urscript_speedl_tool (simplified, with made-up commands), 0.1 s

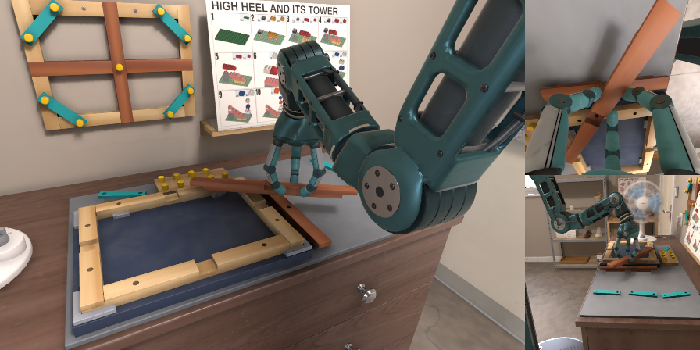R 73 306 581, 0 100 -9, -14 -9 -99, 35, tips 0 -28 154, 21 12 153, -22 13 153. Base. Camera 386, 1 44 90, 100 -3 0

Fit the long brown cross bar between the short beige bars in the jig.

speedl(in_tool([-0.169, 0.085, 0.012, -0.11, 0.04, -0.65]), a=5)
rq_move(219)
set_thumb([0.000, 0.036, -0.013])
set_index([-0.016, -0.002, 0.007])
set_middle([0.014, 0.000, -0.005])
set_base([0.000, 0.000, 0.00])
